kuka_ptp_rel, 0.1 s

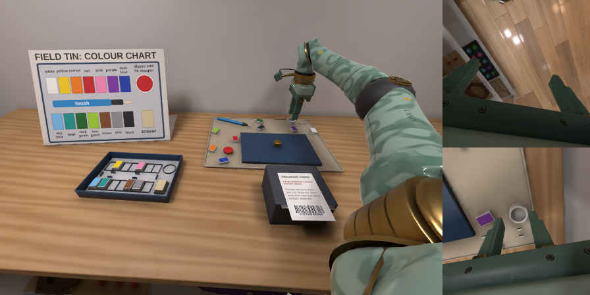R joints 122 79 -94 48 -134 120 -111, 456 -713 48, 1 1 -100, 64 -77 0, 39. L joints 149 82 -102 144 163 -128 110, 338 308 105, -2 0 -100, 0 100 0, 110. Torso joints 146. Base. Head -46 37. Camera 221 -63 368, 55 -57 -61, -72 -69 0

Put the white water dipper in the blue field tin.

R: PTP_REL {A1 0.01, A2 -0.12, A3 -0.01, A4 -0.25, A5 -0.02, A6 0.01, A7 -0.14}
